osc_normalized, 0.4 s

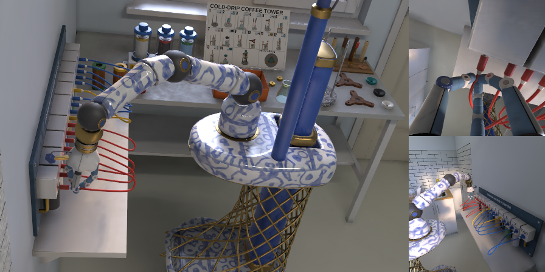R 590 373 188, 14 -1 -99, -21 -98 -2, 2, tips 0 -11 145, 6 6 143, -5 6 144. Base. Camera 508 1518 1253, -17 -79 -59, -98 11 14

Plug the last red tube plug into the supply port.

[-0.023, 0.002, 0.001, -0.002, -0.004, 0.008, 0.61, 0.000, -0.139, 0.046, 0.143, 0.081, 0.058, -0.149, 0.090, 0.060, 0.001, 0.000, -0.001]
